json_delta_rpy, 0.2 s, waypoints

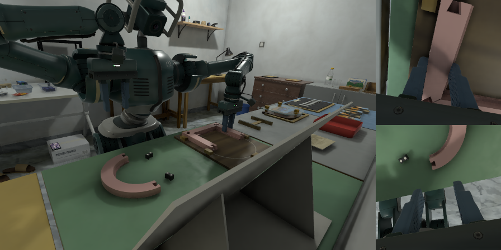R 260 -210 184, 0 0 -100, 0 -100 0, 41. L 310 246 33, 0 0 -100, 1 -100 0, 29. Base. Camera 770 -405 337, -69 63 -36, 65 75 6

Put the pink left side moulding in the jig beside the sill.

{"right": {"position": {"x": 0.3, "y": 0.5, "z": 0.0}}, "left": {"position": {"x": 0.0, "y": -0.1, "z": 0.5}, "rotation": {"roll": 0.4, "pitch": -0.4, "yaw": -0.5}, "grip": 0.37}, "base": {"forward": 0.3, "left": 0.1, "turn_left": 0.0}}
